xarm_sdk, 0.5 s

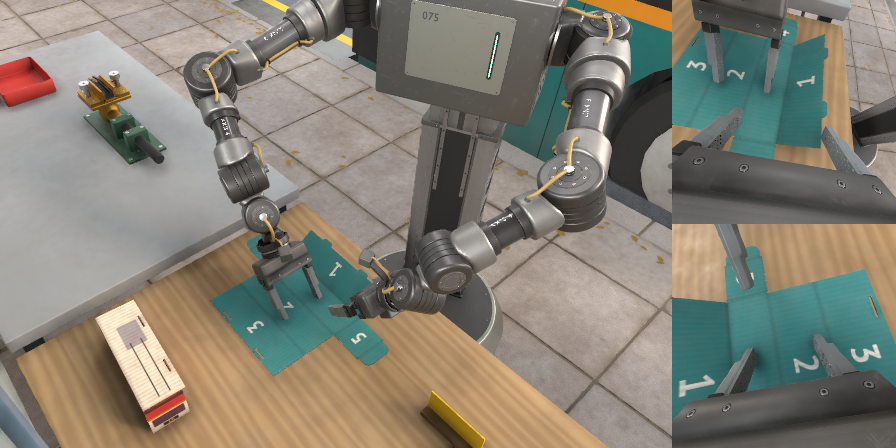R 589 -139 817, 24 53 -81, 91 -41 0, 79. L 548 -27 856, -27 -65 -71, -91 41 -3, 110. Base. Camera 1218 244 1741, -66 -31 -69, -43 90 0
right.set_servo_cartesian([588.7, -138.7, 817.3, 179.7, -35.6, 65.9])
right.set_gripper_position(607)
left.set_servo_cartesian([547.8, -27.5, 856.5, -177.4, -45.1, -116.4])
left.set_gripper_position(850)
base.move(0.0, 0.0, 0.0)

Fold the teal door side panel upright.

right.set_servo_cartesian([587.0, -137.8, 806.0, 179.8, -34.9, 66.1])
right.set_gripper_position(611)
left.set_servo_cartesian([571.4, -36.9, 847.5, -178.3, -45.2, -115.1])
left.set_gripper_position(695)
base.move(0.2, 0.0, 0.0)
